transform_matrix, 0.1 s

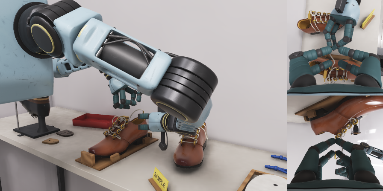R 449 -147 138, 29 93 -21, -93 32 16, 0, tips 19 -6 131, 19 7 131, -19 9 131, -19 -8 131. L 432 -124 192, 26 -48 -84, -96 -9 -25, 12, tips 19 14 109, 19 -14 109, -19 -14 109, -19 14 109. Base. Camera -231 -683 396, 77 61 -18, 62 -79 -2
right matrix: -0.220 -0.932 0.288 0.449 -0.151 0.324 0.934 -0.147 -0.964 0.162 -0.212 0.138; gripper: 0.000; thumb: 0.019 -0.006 0.131; index: 0.019 0.007 0.131; middle: -0.019 0.009 0.131; ring: -0.019 -0.008 0.131
left matrix: -0.042 -0.963 0.265 0.432 -0.873 -0.094 -0.479 -0.124 0.486 -0.251 -0.837 0.192; gripper: 0.012; thumb: 0.019 0.014 0.109; index: 0.019 -0.014 0.109; middle: -0.019 -0.014 0.109; ring: -0.019 0.014 0.109
base: 0.000 0.000 0.000

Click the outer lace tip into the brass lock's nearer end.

right matrix: -0.190 -0.961 0.202 0.455 -0.500 0.271 0.822 -0.165 -0.845 0.055 -0.532 0.145; thumb: 0.019 -0.004 0.130; index: 0.019 0.004 0.129; middle: -0.019 0.005 0.129; ring: -0.019 -0.005 0.129
left matrix: -0.006 -0.920 0.391 0.407 -0.987 -0.058 -0.151 -0.119 0.162 -0.387 -0.908 0.180; thumb: 0.019 0.014 0.110
